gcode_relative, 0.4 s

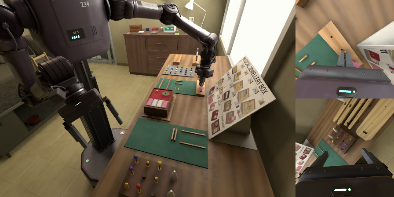R 439 -181 230, 56 7 -82, -36 -88 -32, 110. L 456 561 47, -1 0 -100, 95 -33 0, 3. Base. Camera 738 -291 550, -55 59 -59, 76 65 -5

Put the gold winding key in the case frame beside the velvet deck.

T2 G91 G1 X-8.5 Y-21.3 Z52.5 A0.0 B0.0 C4.0 S0.0
